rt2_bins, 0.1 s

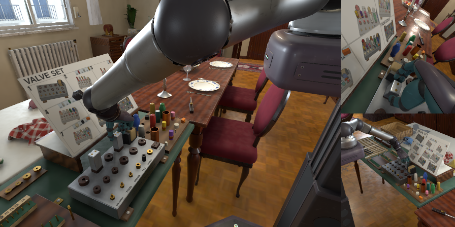R 597 75 136, 18 1 -98, 0 -100 -1, 39, tips 15 20 124, 24 73 126, 6 74 126, -10 41 62, -22 40 57. Base. Camera 183 541 558, 34 -81 -49, -92 -40 2

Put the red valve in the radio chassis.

0 128 122 134 128 129 136 153 128 128 128 128 128 128 128 128 128 128 128 129 128 128 129 128 128 128
